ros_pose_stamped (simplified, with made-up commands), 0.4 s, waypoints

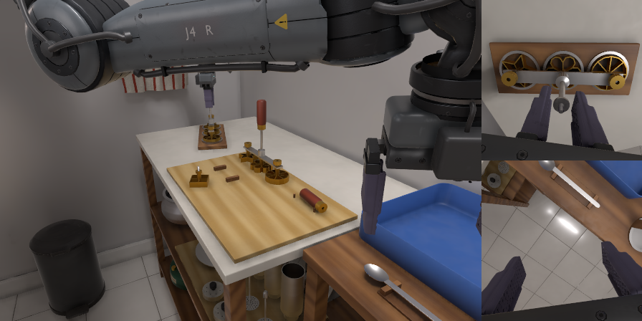R 529 -377 237, 9 13 -99, 96 -28 5, 94. L 230 626 144, 2 3 -100, -10 -100 -3, 27. Base. Camera 347 -641 417, 0 92 -38, 100 -1 -3
right_pose: {position: {x: 0.5293, y: -0.3771, z: 0.2375}, orientation: {x: -0.797, y: -0.599, z: -0.073, w: 0.024}}
right_gripper: {position: 0.0940}
left_pose: {position: {x: 0.2301, y: 0.6257, z: 0.1441}, orientation: {x: -0.999, y: 0.048, z: -0.009, w: 0.014}}
left_gripper: {position: 0.0275}
base: {forward: 0.0000, left: 0.0000, turn_left: 0.000}

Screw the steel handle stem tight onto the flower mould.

right_pose: {position: {x: 0.5294, y: -0.3773, z: 0.2375}, orientation: {x: -0.797, y: -0.599, z: -0.073, w: 0.024}}
left_pose: {position: {x: 0.2304, y: 0.6250, z: 0.1454}, orientation: {x: -0.922, y: -0.386, z: -0.014, w: 0.005}}
